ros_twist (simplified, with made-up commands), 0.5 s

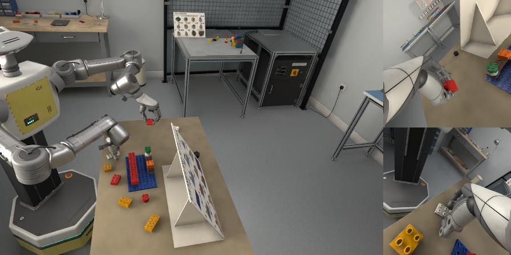R 484 65 4, 0 0 -100, -80 60 0, 22, tips 15 24 122, 17 78 123, 7 47 80, -11 43 72. L 601 251 143, 0 0 -100, -96 -28 0, 25, tips 15 -29 133, 26 -70 135, 7 -70 135, -11 -47 60. Base. Camera 1134 -664 884, -25 76 -59, 93 36 7

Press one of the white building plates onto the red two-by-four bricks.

right_twist: {linear: {x: 0.000, y: 0.000, z: 0.000}, angular: {x: 0.00, y: 0.00, z: 0.00}}
right_gripper: {position: 0.013}
right_thumb: {thumb_x: 0.002, thumb_y: 0.010, thumb_z: 0.000}
right_index: {index_x: 0.001, index_y: -0.010, index_z: -0.001}
right_middle: {middle_x: 0.000, middle_y: 0.001, middle_z: -0.002}
right_ring: {ring_x: 0.000, ring_y: 0.000, ring_z: -0.002}
left_twist: {linear: {x: 0.000, y: 0.000, z: 0.000}, angular: {x: 0.00, y: 0.00, z: 0.00}}
left_gripper: {position: 0.010}
left_thumb: {thumb_x: 0.000, thumb_y: 0.000, thumb_z: 0.000}
left_index: {index_x: 0.000, index_y: 0.000, index_z: 0.000}
left_middle: {middle_x: 0.000, middle_y: 0.000, middle_z: 0.000}
left_ring: {ring_x: 0.000, ring_y: 0.000, ring_z: 0.000}
cmd_vel: {linear: {x: 0.000, y: 0.000}, angular: {z: 0.000}}
